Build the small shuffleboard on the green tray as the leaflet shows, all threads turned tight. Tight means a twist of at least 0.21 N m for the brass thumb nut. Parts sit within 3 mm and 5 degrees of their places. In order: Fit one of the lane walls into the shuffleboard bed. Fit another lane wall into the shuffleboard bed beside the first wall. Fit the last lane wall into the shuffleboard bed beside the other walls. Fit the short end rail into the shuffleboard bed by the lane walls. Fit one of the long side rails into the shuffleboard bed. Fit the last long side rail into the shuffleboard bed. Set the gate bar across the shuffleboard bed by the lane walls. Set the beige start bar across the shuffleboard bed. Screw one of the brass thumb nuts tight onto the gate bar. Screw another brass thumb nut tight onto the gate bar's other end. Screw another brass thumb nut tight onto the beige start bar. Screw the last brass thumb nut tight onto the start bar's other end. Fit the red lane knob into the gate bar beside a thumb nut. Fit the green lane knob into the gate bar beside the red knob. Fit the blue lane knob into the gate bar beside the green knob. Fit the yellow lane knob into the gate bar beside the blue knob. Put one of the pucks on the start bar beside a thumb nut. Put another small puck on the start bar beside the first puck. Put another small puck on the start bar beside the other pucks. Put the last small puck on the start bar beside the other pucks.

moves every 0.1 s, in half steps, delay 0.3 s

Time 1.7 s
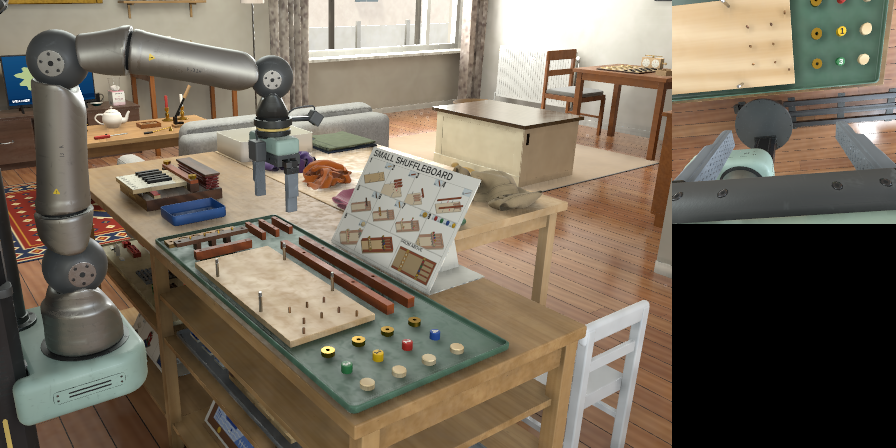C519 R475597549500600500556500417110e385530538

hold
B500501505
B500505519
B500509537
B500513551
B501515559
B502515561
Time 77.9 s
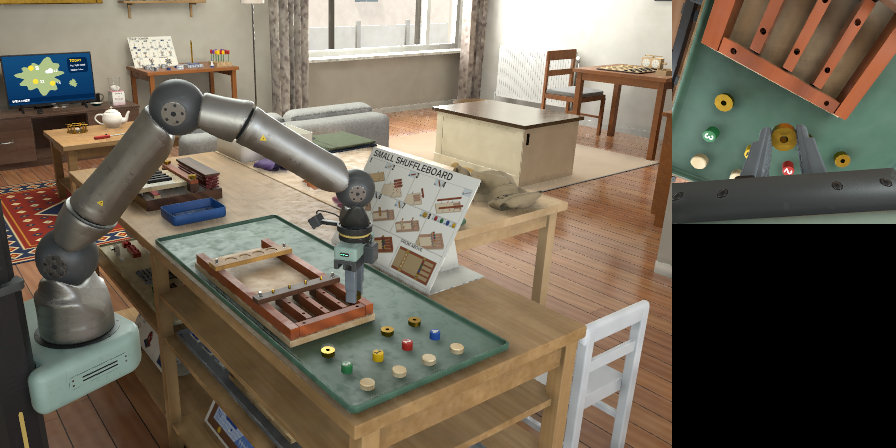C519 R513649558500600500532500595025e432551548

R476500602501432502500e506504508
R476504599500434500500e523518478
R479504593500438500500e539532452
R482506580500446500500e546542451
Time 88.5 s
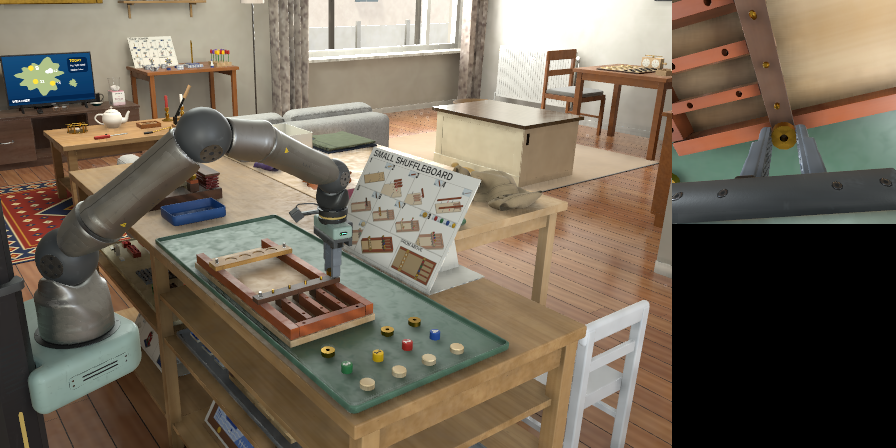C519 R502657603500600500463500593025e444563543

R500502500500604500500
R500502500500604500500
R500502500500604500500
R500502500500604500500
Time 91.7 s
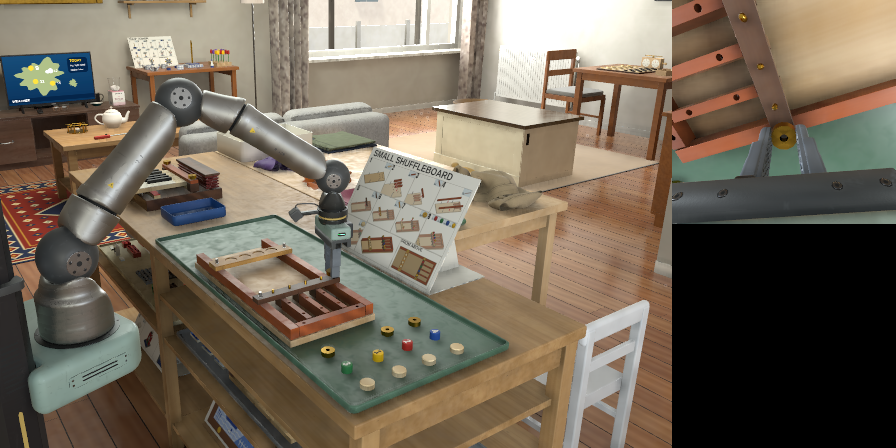C519 R502658603500600500466500594025e423556593

R500502500500498500508
R500500500500492500500
R502498499500456500500
R502498499500418500500
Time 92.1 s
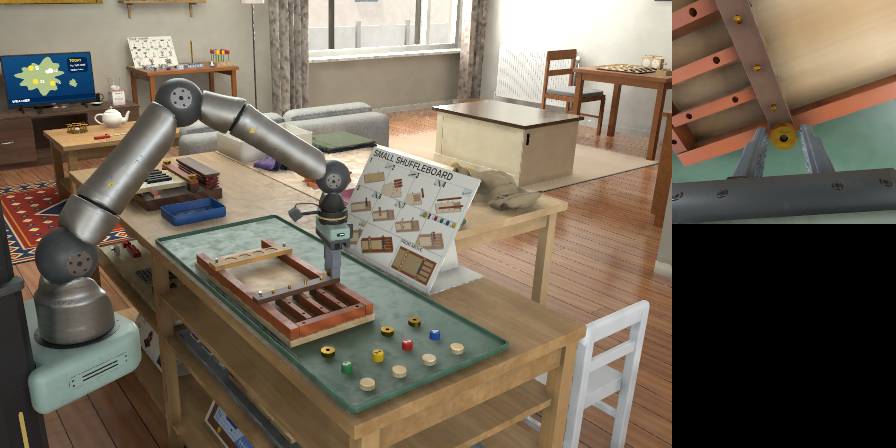C519 R502658603500600500467500594035e422557593

R500498500502402499500
R498498501502398499500
R500498500500398500500
R500498500500400500500e512492466
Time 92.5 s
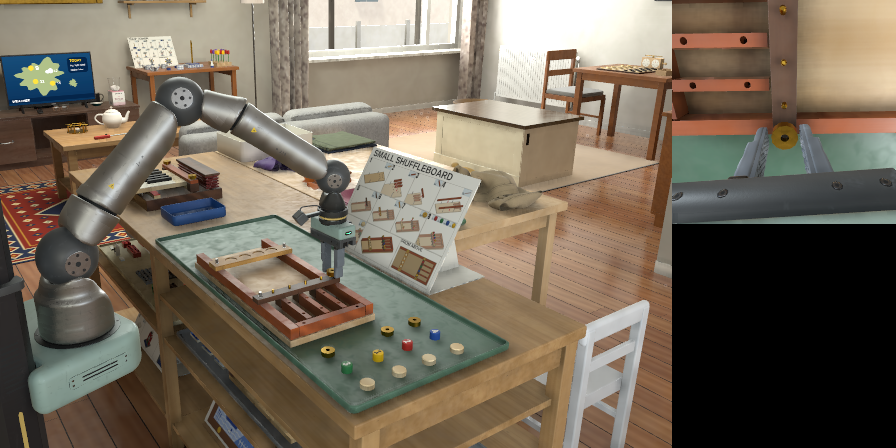C519 R502658603500600500431500572033e423556591

R500498500500400500500
R500496500500400500500
R500498500500398500500
R499498498500398500500
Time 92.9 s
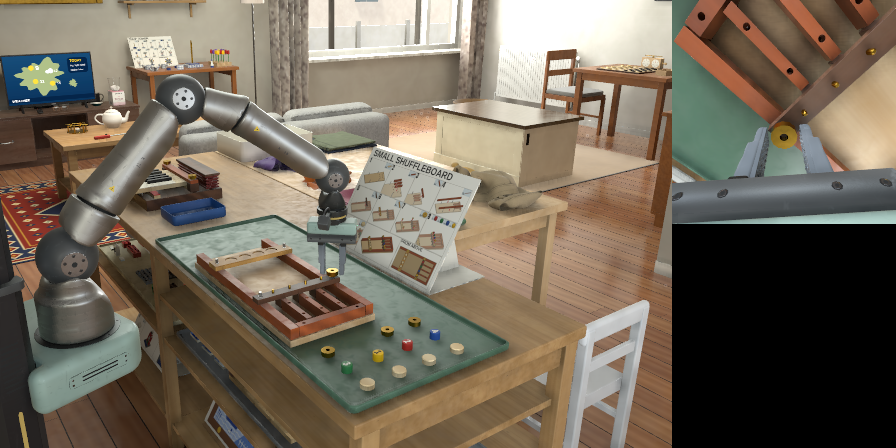C519 R502657603500600500400500501033e425554584

R500500500500400500500
R500500500500400500500
R500500500500400500500
R500500500500400500500
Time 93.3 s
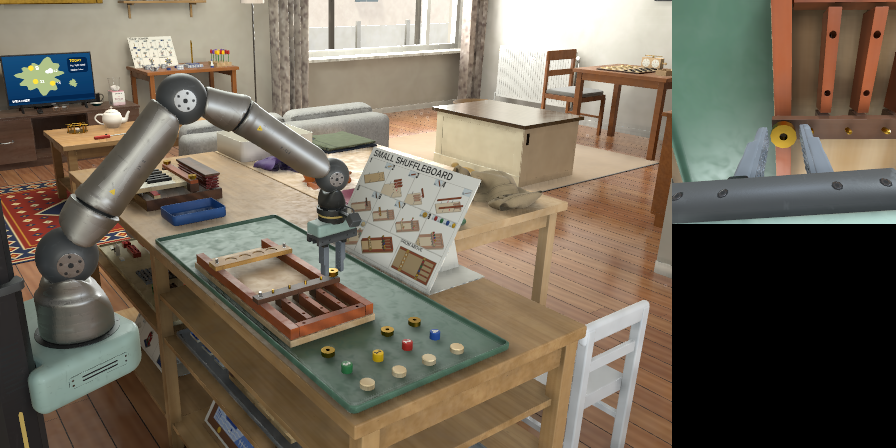C519 R502657603500600500429500430033e427552578

R500500500500400500500
R500500500500398500500
R500500500500398500500e513504468
R500500500500400500500
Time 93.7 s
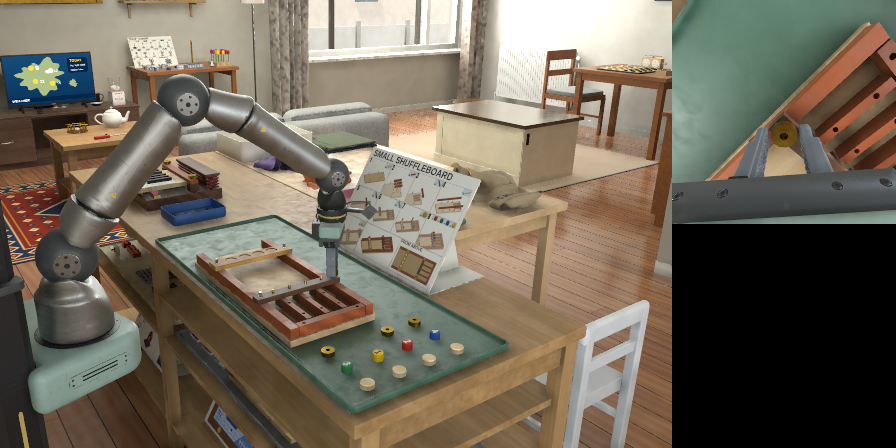C519 R502657603500600500498500400033e429552572

R500500500500400500500
R500500500500400500500
R500500500500400500500
R500500500500398500500
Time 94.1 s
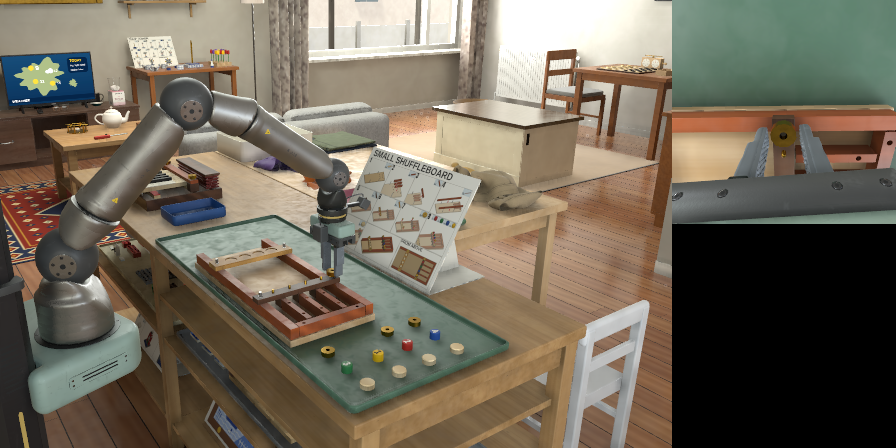C519 R502657603500600501570500428033e432553566

R500500500500398500500
R500500500500400500500
R500502500500400500500e513512468
R500502500500400500500
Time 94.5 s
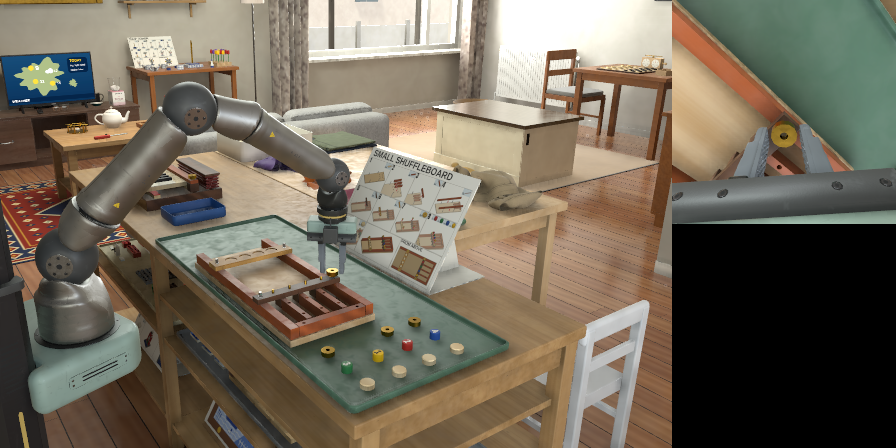C519 R502657603500600500600500499033e435554560

R500502500500400500500
R500502500502398499500
R500502500502400499500
R500502500500400500500
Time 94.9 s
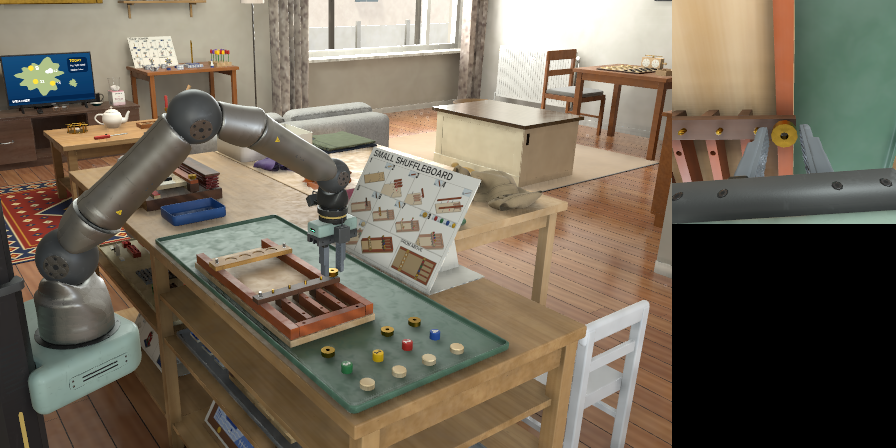C519 R502657603500600500572500570033e438557554

R500502500500400500500
R500502500500406500500e517520470
R500502500500442500500
R500502500500482500500
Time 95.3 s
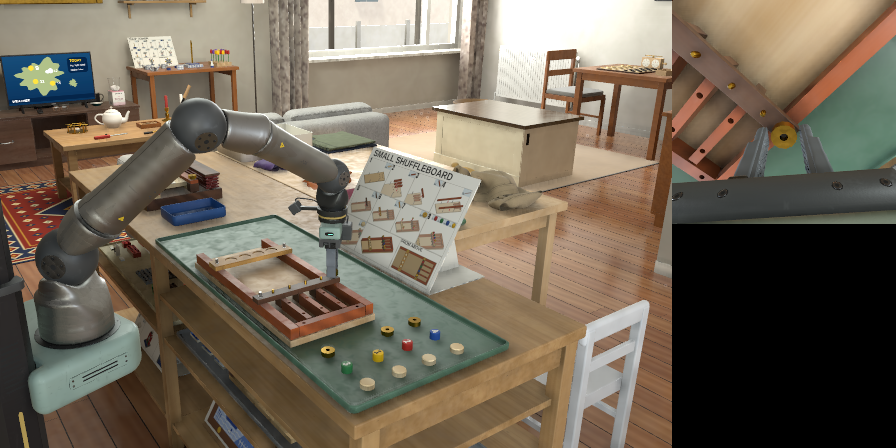C519 R502657603500600500502500600033e441560548

hold
hold
R502500499500500500467
hold
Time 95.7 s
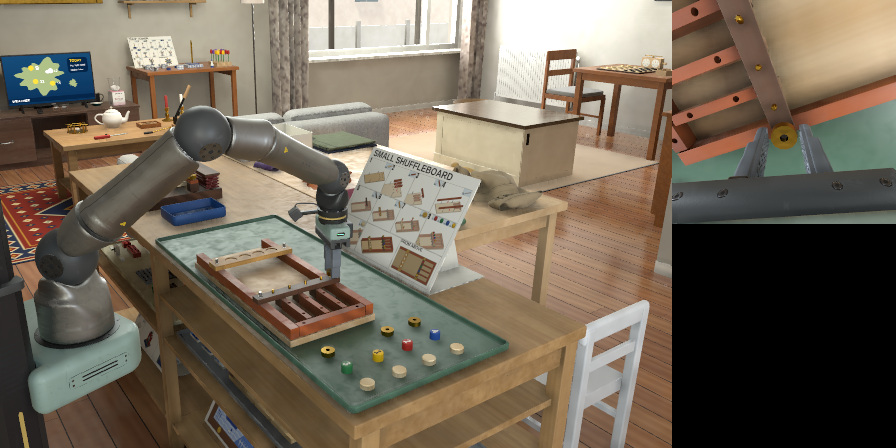C519 R502658603500600500466500594033e444563544

R500500500
hold
R500500500500508500500
R499500498500546500500
R500500500500586500500
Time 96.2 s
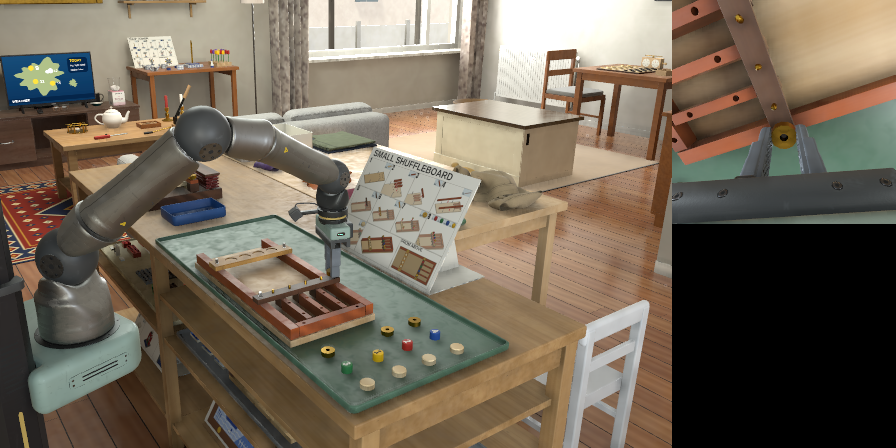C519 R502658603500600500466500594025e444563544

R500500500500602500500
R500500500500604500500
R500500500500604500500
R500500500500604500500
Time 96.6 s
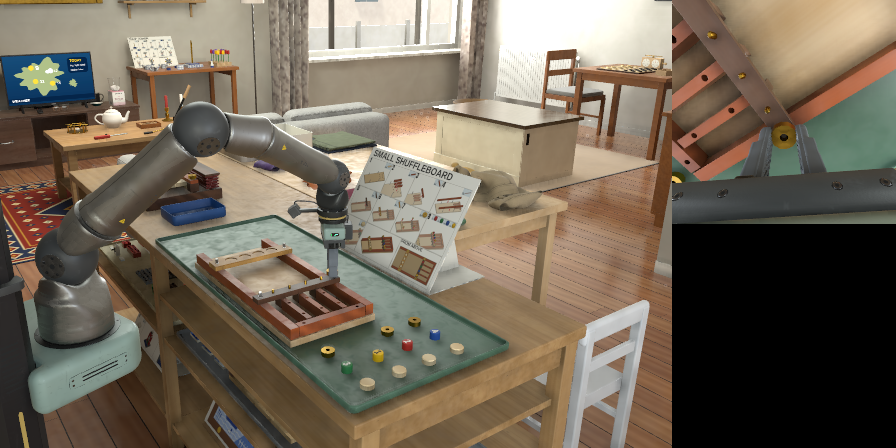C519 R502658603500600500500500600025e442561547

R500500500500604500500
R500500500500604500500
R500500500500604500500e489492523
R500500500500604500500
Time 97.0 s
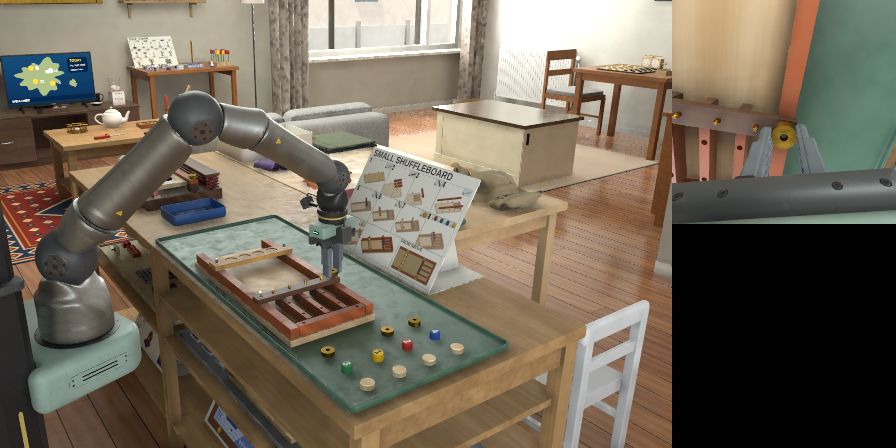C519 R502658603500600500572500569025e438557553

R500500500500604500500
R500500500500604500500
R500500500500604500500
R500500500500604500500
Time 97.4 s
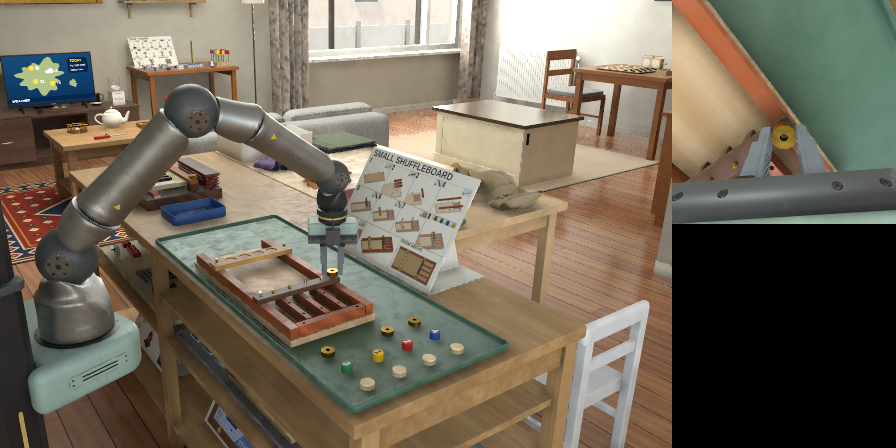C519 R502658603500600500600500495025e436555559

R500500500500604500500
R500500500500604500500
R500500500500604500500
R500502500501604502500
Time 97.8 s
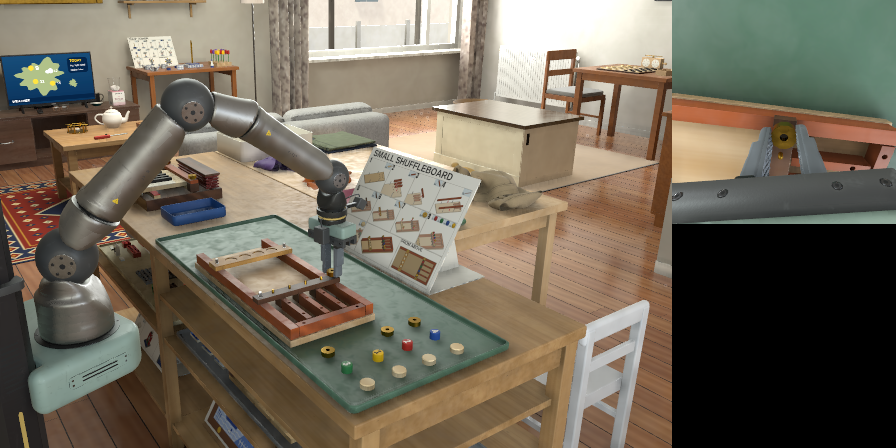C519 R502658603500600500565500424025e432553566

R500502500501604502500
R500502500500604500500e493500520
R500502500500604500500
R500502500500604500500
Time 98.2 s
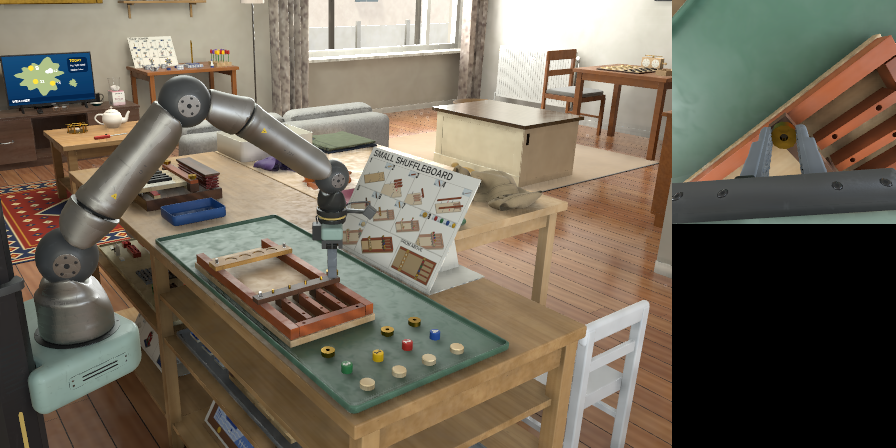C519 R502658603500600500490500400025e430553572

R500502500500604500500
R500502500500604500500
R500502500500604500500
R500502500500604500500
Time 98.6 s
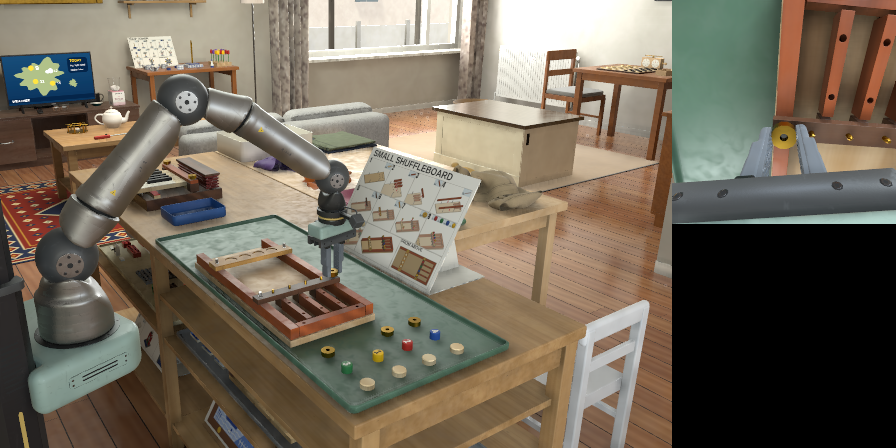C519 R502658603500600500421500438025e428553578

R499502498500604500500
R499502498500604500500
R499502498498604501500
R499502498498604501500
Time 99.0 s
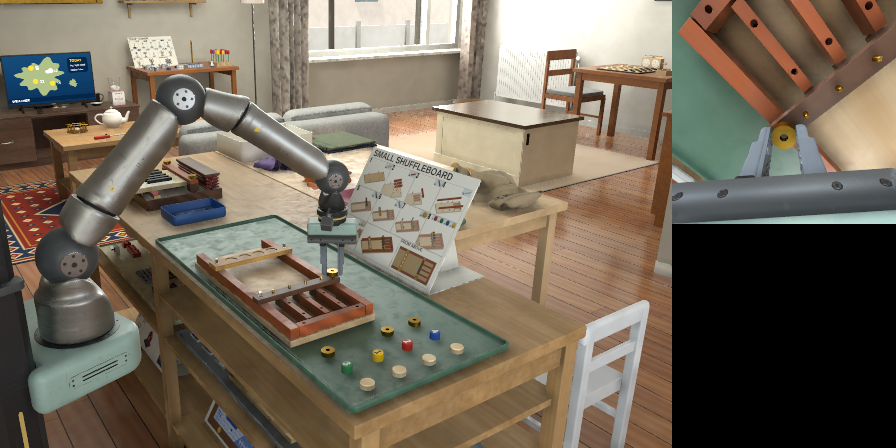C519 R502658603500600500401500514025e425554584

R499502498500604500500
R499502498500596500500
R500502500500558500500e493514530
R500502500500520500500
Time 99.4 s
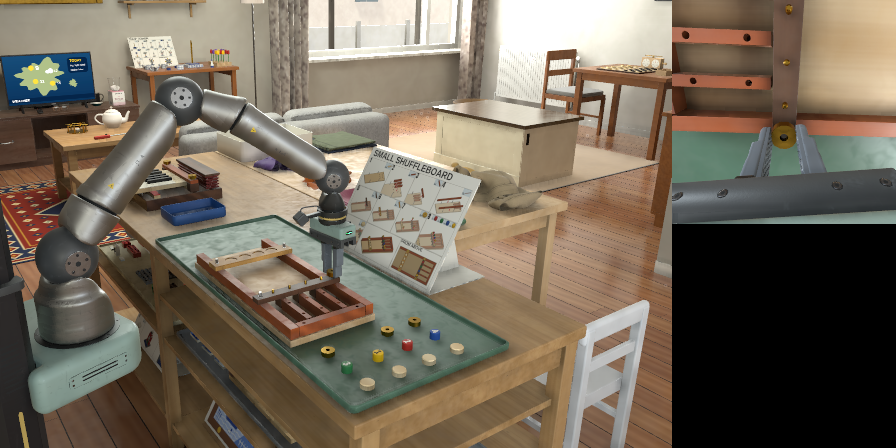C519 R502658603500600500442500581025e423556591

hold
hold
R500502500500498500510
R500502500500498500508
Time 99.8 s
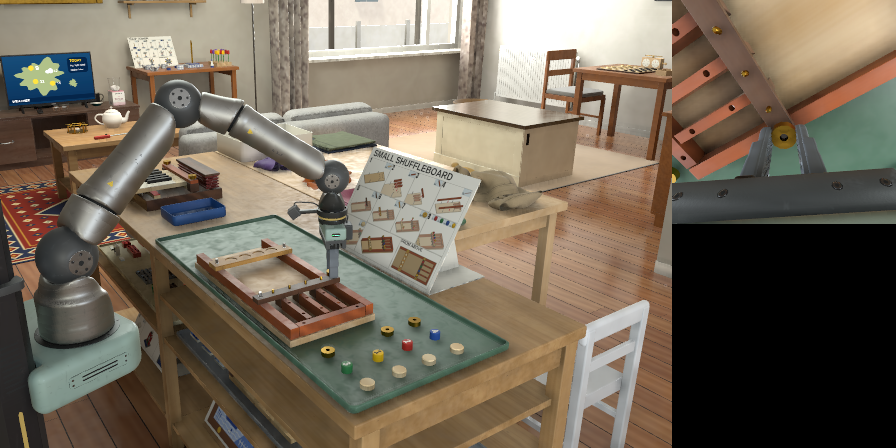C519 R502658603500600500485500599025e421558597

hold
hold
R500498500500494500500
R500498500500456500500e500502503
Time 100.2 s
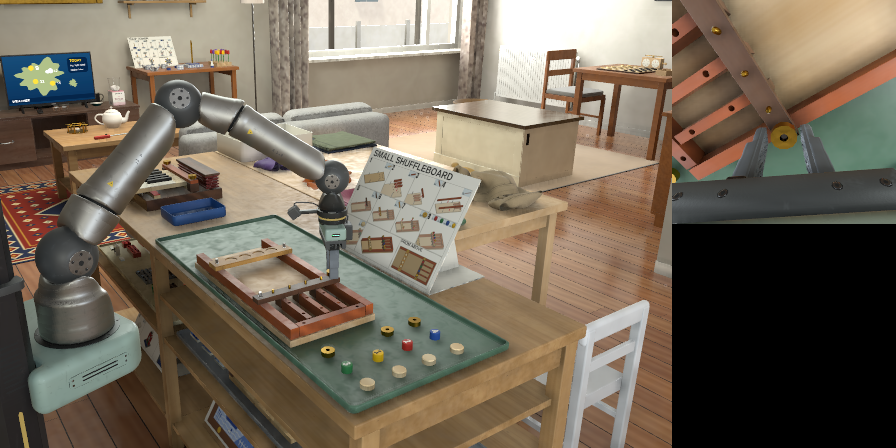C519 R502658603500600500485500599035e421558597

R500498500500418500500
R500498500500402500500
R500496497500400500500
R500498500500398500500
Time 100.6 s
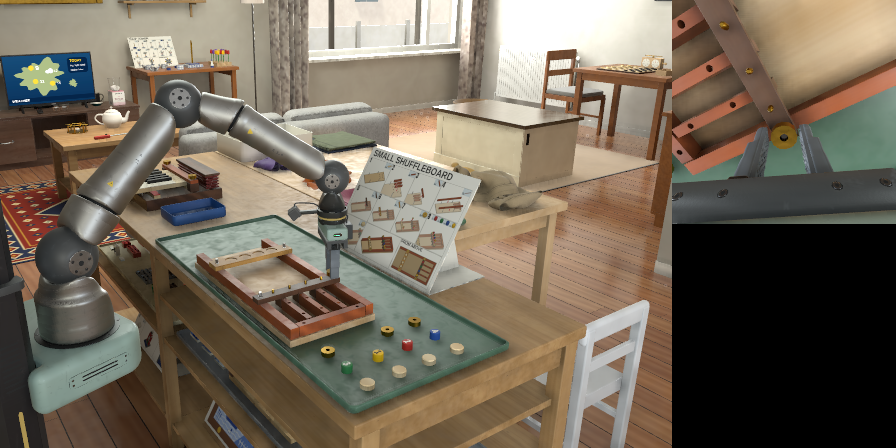C519 R502658603500600500470500596033e421558597

R500498500500398500500
R500498500500400500500
R498498501500400500500
R500498500500398500500
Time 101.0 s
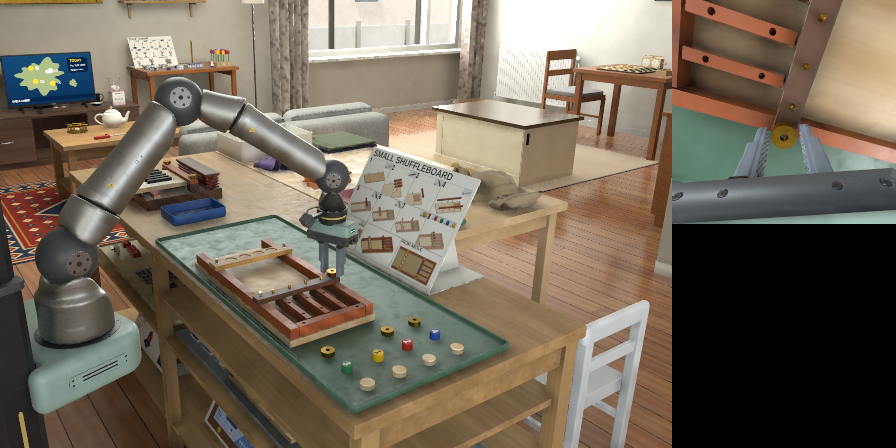C519 R502657603500600500412500548033e423556591

R500498500500398500500
R500498500500400500500
R500498500500400500500
R500500500500400500500
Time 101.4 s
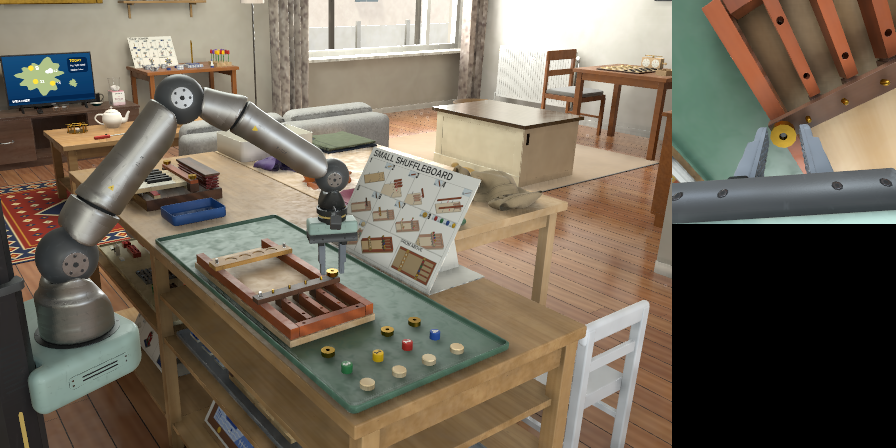C519 R501657603500600500404500471033e425554585

R500500500500398500500
R500500500500400500500
R500500500500400500500
R500500500500400500500
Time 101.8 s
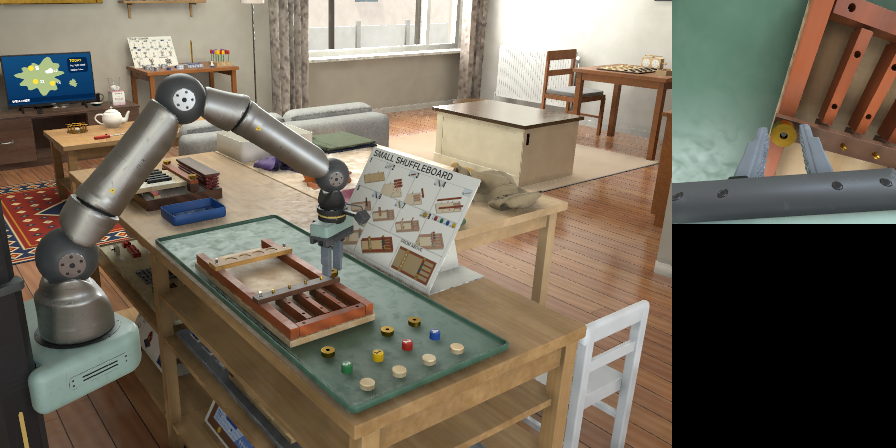C519 R502657603500600500452500412033e427553579

R500500500500398500500
R500500500500398500500
R500500500500400500500
R500500500500400500500
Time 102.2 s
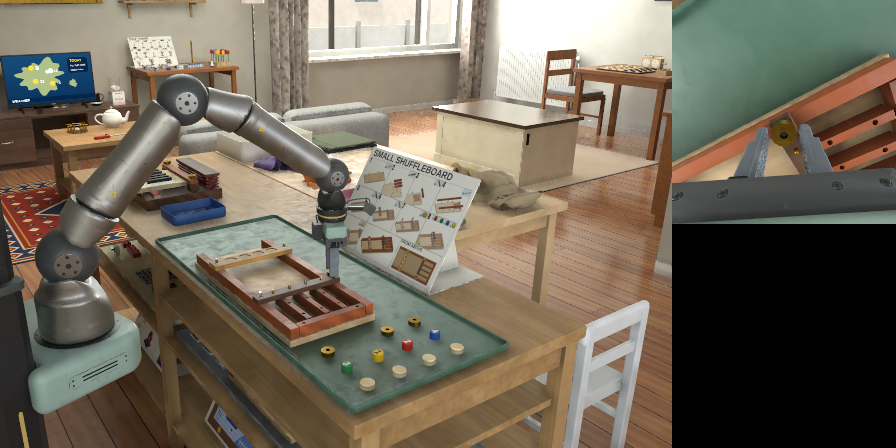C519 R502657603500600500528500404033e429552573

R500502500500400500500
R500502500500400500500
R502500499500398500500
R502500499500398500500e513506468
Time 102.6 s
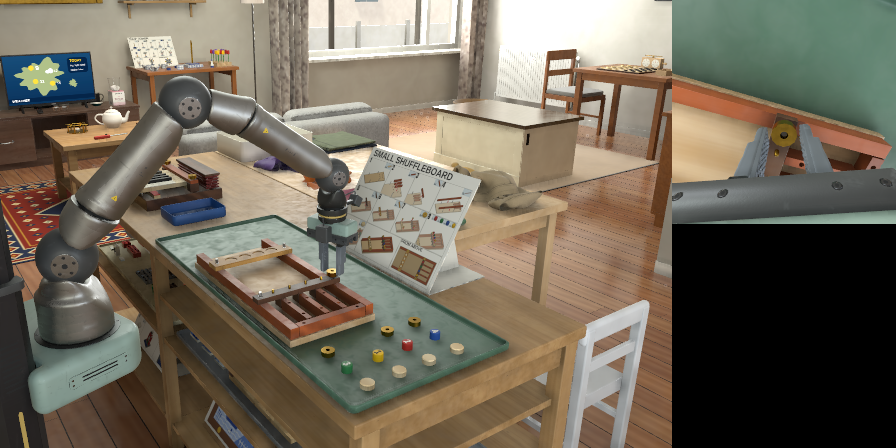C519 R502657603500600501588500452033e431553568

R500502500500400500500
R500502500500400500500
R500502500502400499500
R500502500502400499500
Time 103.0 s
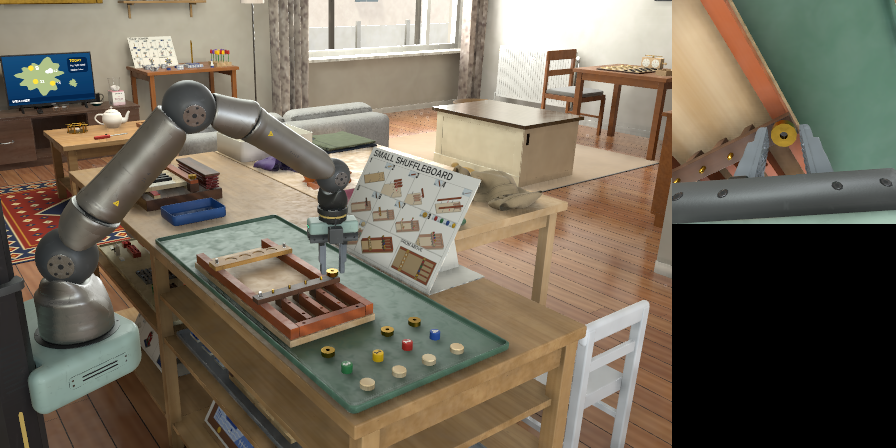C519 R502657603500600500596500529033e434554561

R500502500500400500500
R500502500500400500500e517516465
R500502500500406500500
R500502500500442500500e511512477
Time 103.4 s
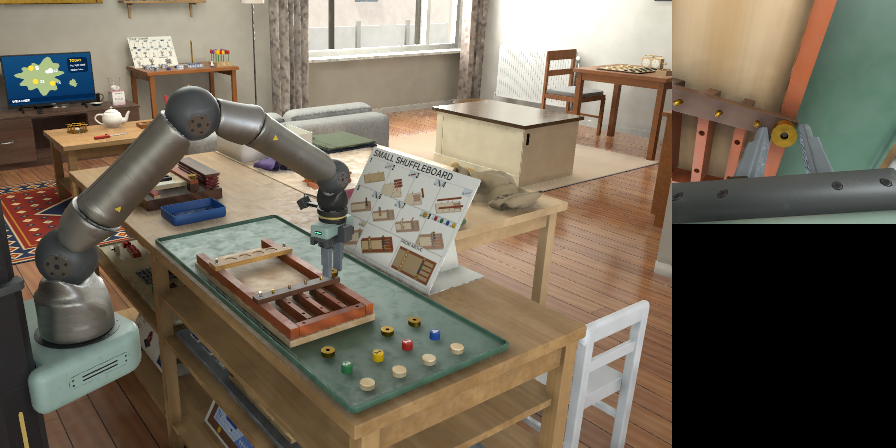C519 R502657603500600501548500588033e437556555

hold
hold
hold
R500500500500500500467
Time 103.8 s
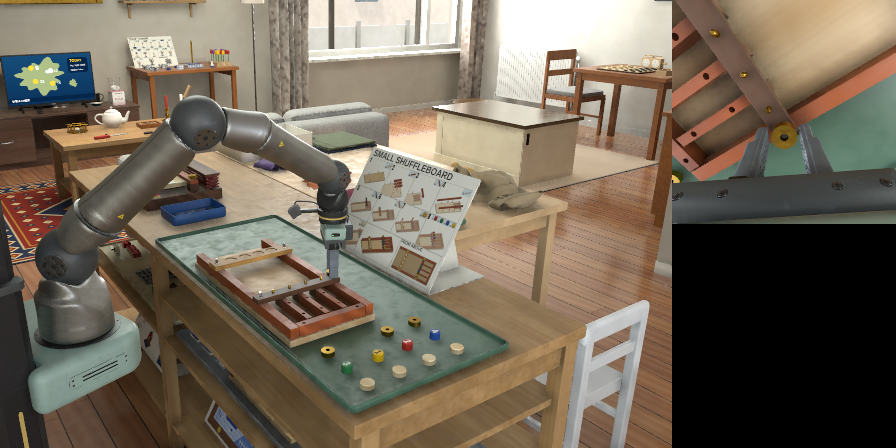C519 R502658603500600500485500599033e441559549

hold
hold
hold
R500500500500508500500
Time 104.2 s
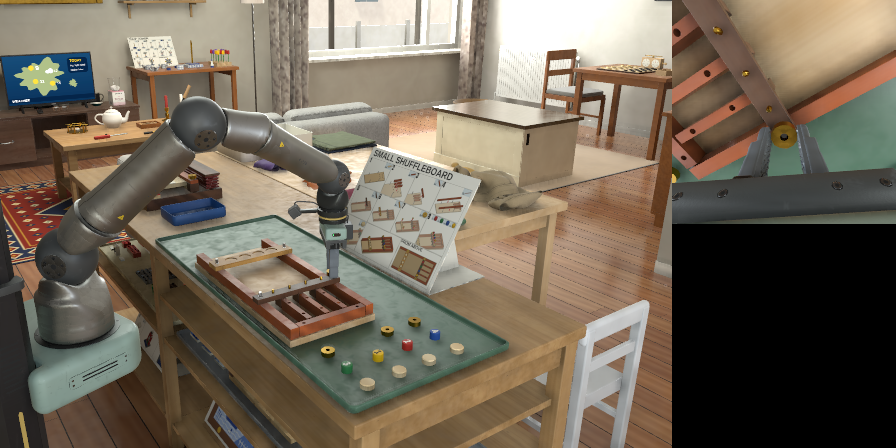C519 R502658603500600500484500599025e441559549

R500500500500546500500
R500500500500584500500
R500500500500600500500
R500500500500604500500
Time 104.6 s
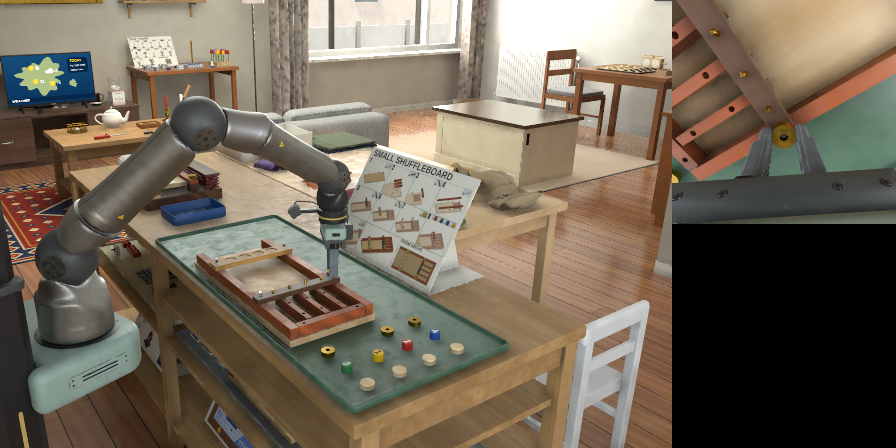C519 R502658603500600500492500600025e441559549

R500500500500602500500
R500500500500602500500
R500500500500604500500
R500500500500604500500
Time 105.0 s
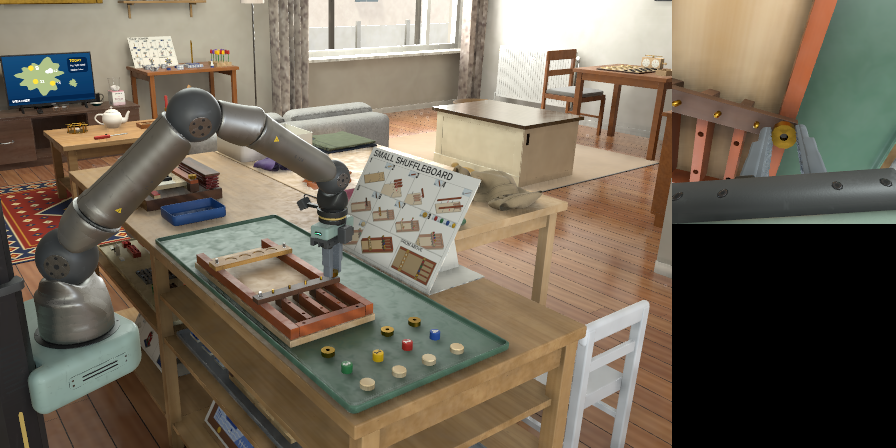C519 R502658603500600501564500577025e438556555

R500500500498604501500
R500500500498604501500
R500500500500602500500
R500500500500602500500e493498520
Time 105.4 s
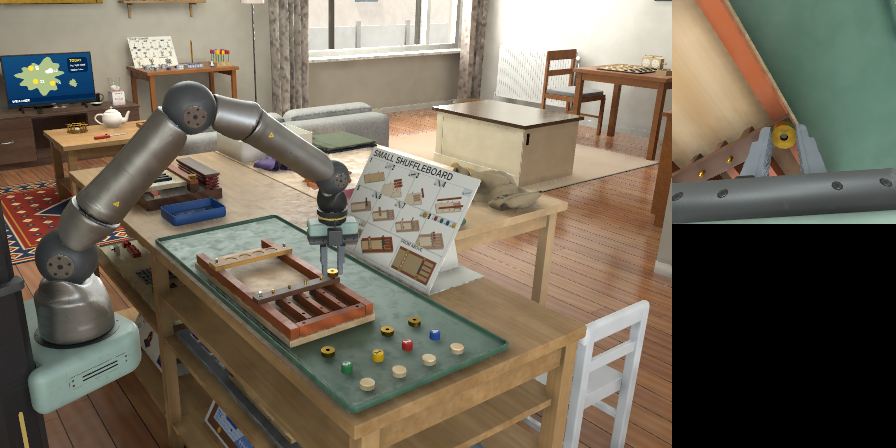C519 R502658603500600501600500507025e434554562

R500500500500604500500
R500500500500604500500
R500500500500604500500
R500500500500604500500
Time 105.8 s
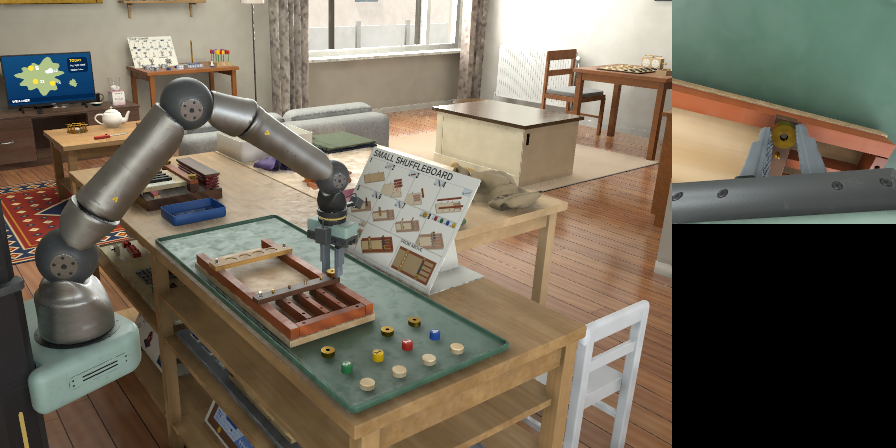C519 R502658603500600500575500433025e432553567

R500500500500602500500
R500500500500602500500
R500500500500604500500
R500500500500604500500
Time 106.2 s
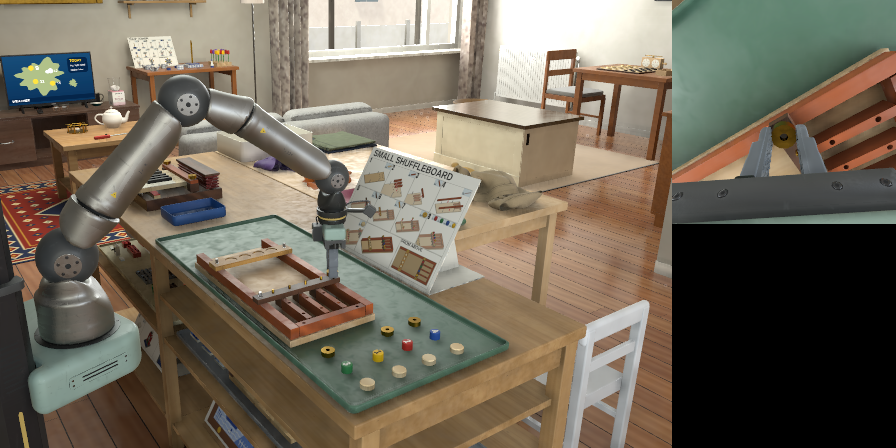C519 R502658603500600500503500400025e429553574

R500500500500602500500
R500500500500604500500
R500500500500604500500
R500500500500604500500
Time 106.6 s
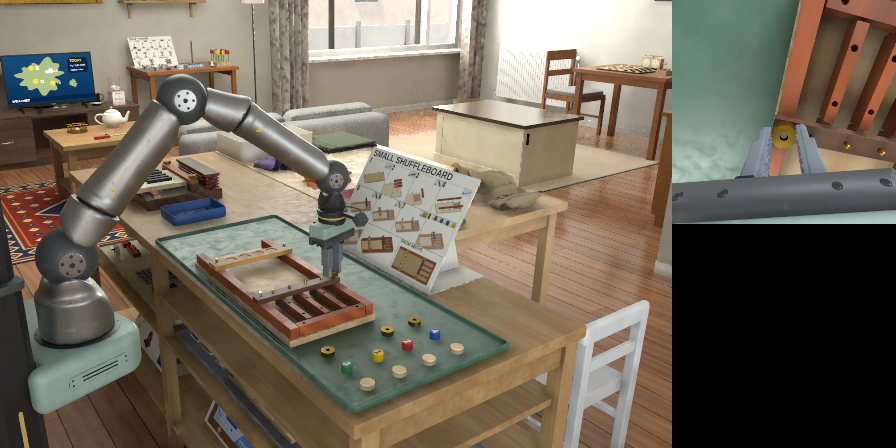C519 R502658603500600500431500428025e427553580

R500500500500604500500
R500500500500602500500
R499500498500602500500
R499500498500604500500
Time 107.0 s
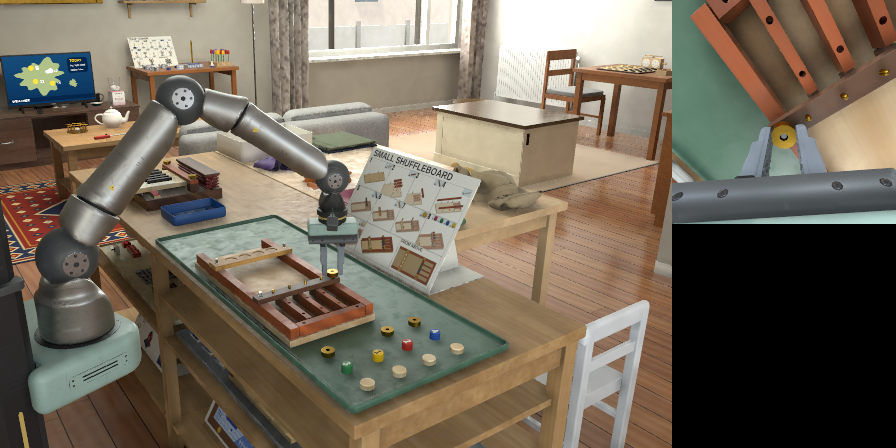C519 R502658603500600500400500501025e425554587

R499500498500604500500e493510525
R499500498500600500500
R500500500500580500500
R500500500500562500500
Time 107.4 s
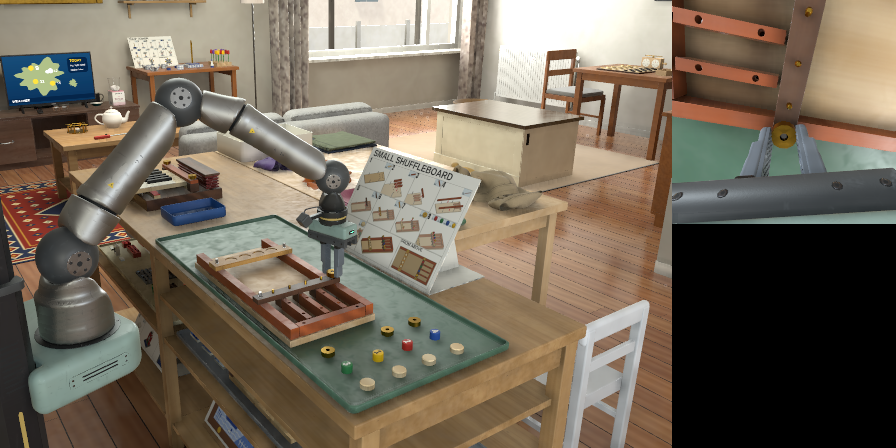C519 R502658603500600500431500572025e422557593

R499502498498556501500e492518533
R499502498498552501500e485540563
R500502500500532500500e487536557
R502502499500512500500
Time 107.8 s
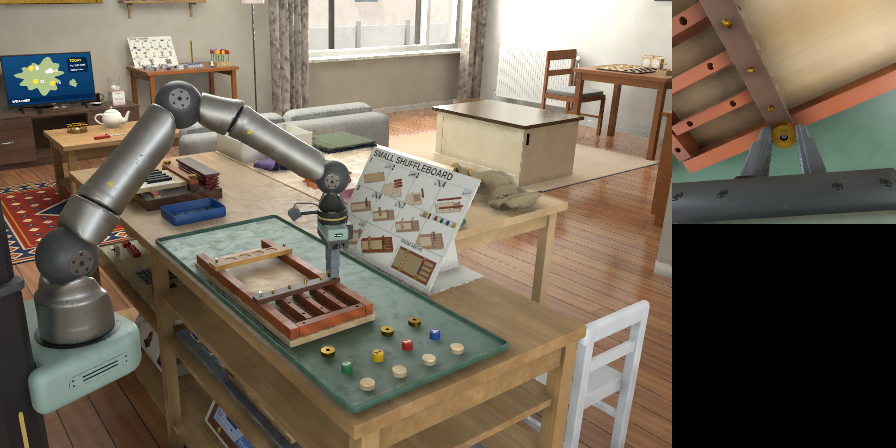C519 R502658603500600500480500598025e421559598

hold
hold
R500502500499502498511
hold
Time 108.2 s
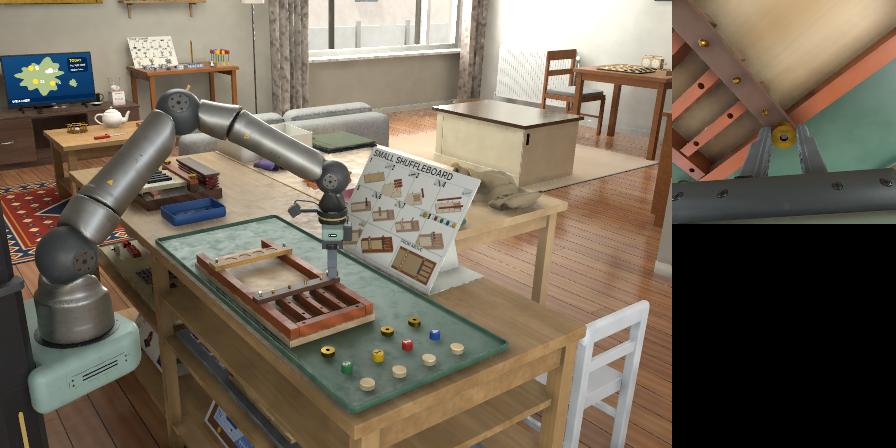C519 R502658603500600500499499600026e418564607

R500502500500502500500
hold
hold
hold
R502470496500494500500e492500506
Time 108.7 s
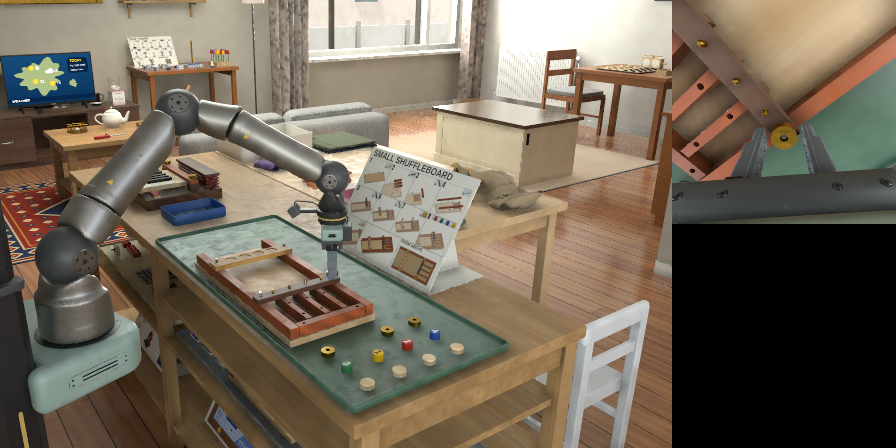C519 R502658603500600500500500600037e418564607

R506444491500480500500e488492501
R513454481500446500500
R521480467500414500507
R525494459500400500500
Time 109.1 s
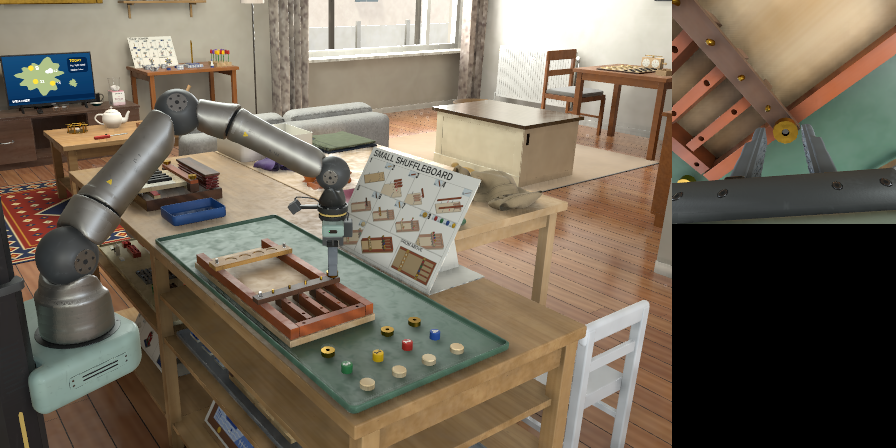C519 R502654602500600500496500600037e417564608

R525496459500398500500
R523500461500398500500
R524500462500398500500
R524500462500398500500
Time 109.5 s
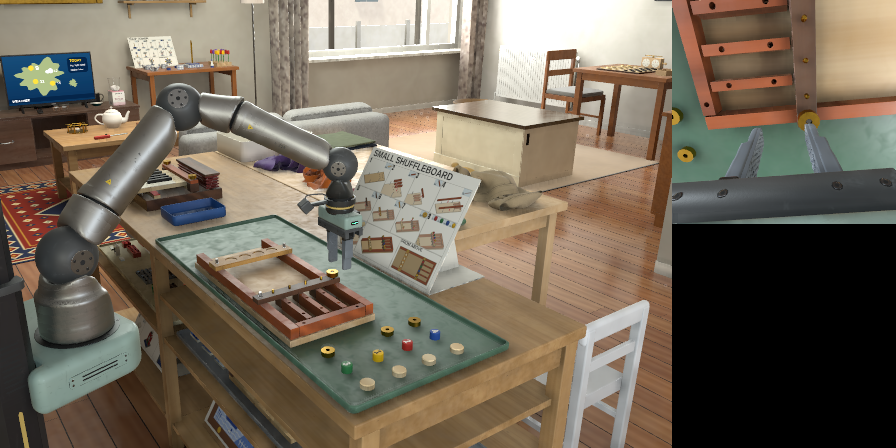C519 R507649595500600500436500577044e421560600

R525500459500398500500
R523498461502398499500
R524500462502400499500
R524500462500398500500
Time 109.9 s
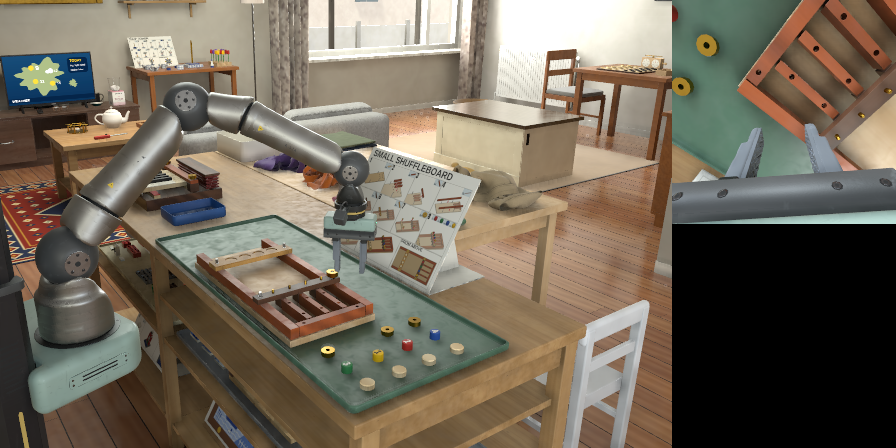C519 R512649586500600500400500508044e427558590

R523500461500398500500
R523500461500398500500
R525500459500398500500
R524502462500398500500
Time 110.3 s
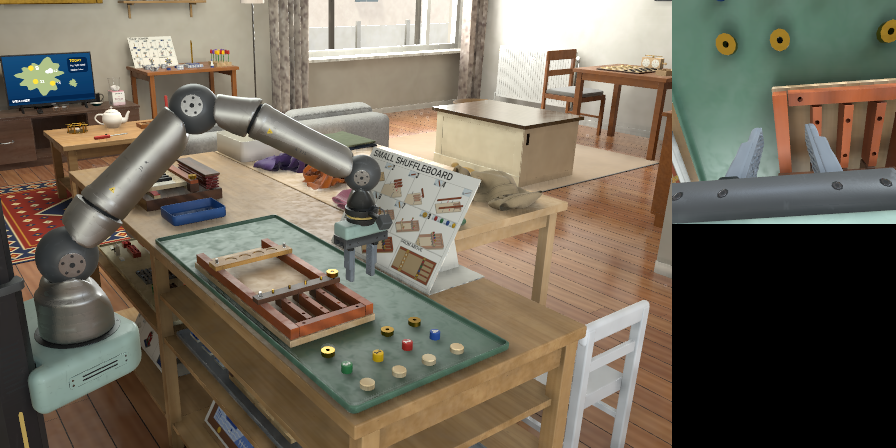C519 R518649578500600500424500435044e433558580

R524502462500398500500
R524504462500398500500
R523508461502400499500
R523522461502400499500
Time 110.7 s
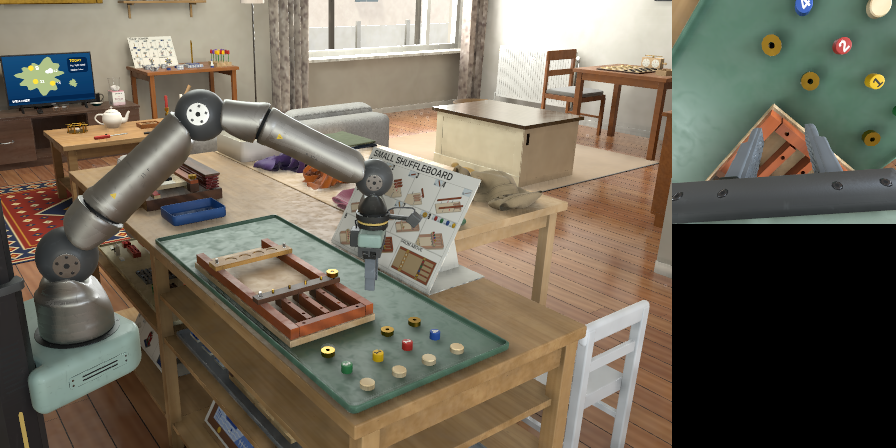C519 R523649569500600500493500400044e438559570

R523538463500404500500
R517552475499430498500
R509558486499460498500
R504536495500484500500
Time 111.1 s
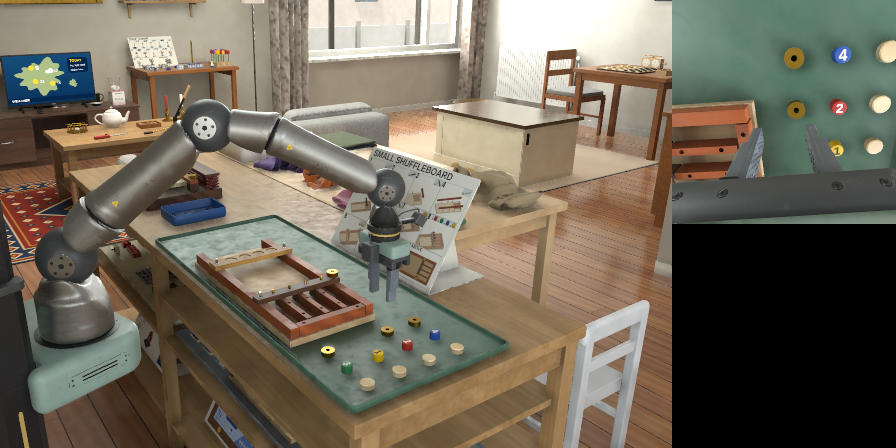C519 R529653560500600501565501424044e443562560

R500512497500496500500
hold
R500500500
R501504502
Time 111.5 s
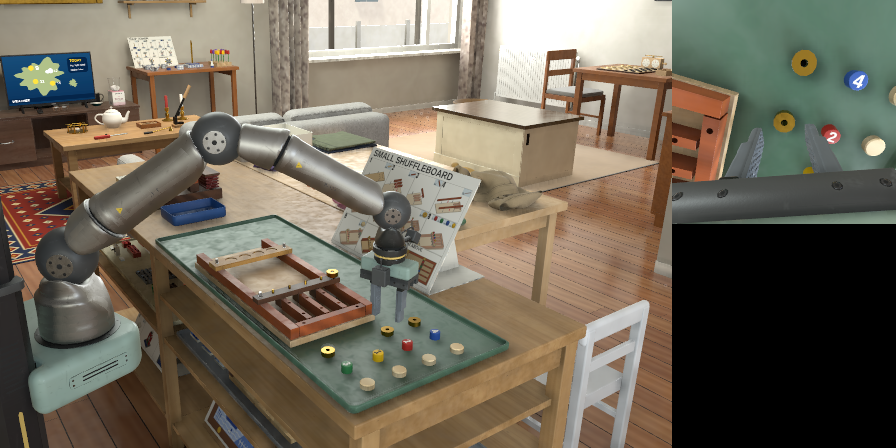C519 R531662557500600500583500445044e448567556

R501526502
R501546502
R501546502
R500532500
